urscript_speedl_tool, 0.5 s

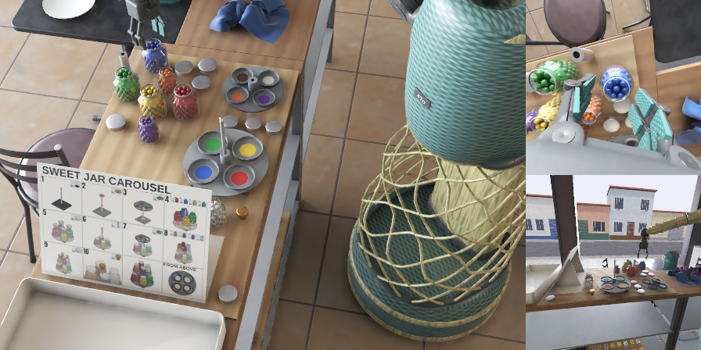R -370 1444 1596, 0 100 0, 67 0 74, 67. Base. Camera 2388, -2 80 60, 100 3 0

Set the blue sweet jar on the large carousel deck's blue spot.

speedl(in_tool([0.009, 0.013, 0.051, 0.00, 0.00, 0.00]), a=5)
rq_move(103)
set_base([0.000, 0.000, 0.000])
